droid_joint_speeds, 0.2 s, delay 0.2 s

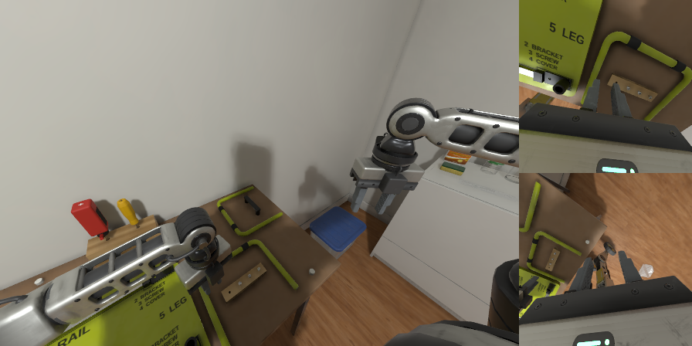R joints 66 101 -58 128 99 -94 59, 279 -400 266, 0 0 -100, -52 -85 0, 46. L joints 58 11 -79 98 -120 98 -76, 360 -21 89, -1 1 -100, 37 -93 -1, 22. Torso joints 469. Base. Head -25 34. Camera 120 -38 561, 75 -36 -55, -43 -90 0

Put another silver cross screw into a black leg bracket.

[0.00, -0.01, 0.01, 0.00, 0.00, -0.02, 0.01, 0.58, -0.04, -0.27, -0.14, -0.42, -0.06, -0.17, -0.28, 0.80, -0.003, 0.000, 0.000, 0.00, 0.00, 0.00]
